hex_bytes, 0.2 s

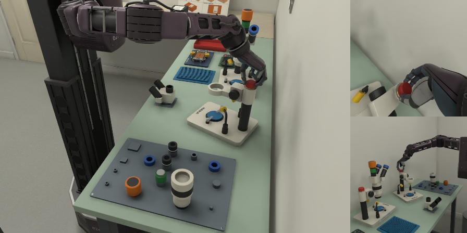R 250 440 801, 0 100 -1, 98 0 -17, 23, tips 12 21 104, 21 57 105, 4 57 105, -9 36 47, -18 35 43. Base. Camera 651, 0 59 81, 100 0 0

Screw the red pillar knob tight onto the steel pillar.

8018088017F4804876E5D800800800800800800800800800800800800800800800800800800
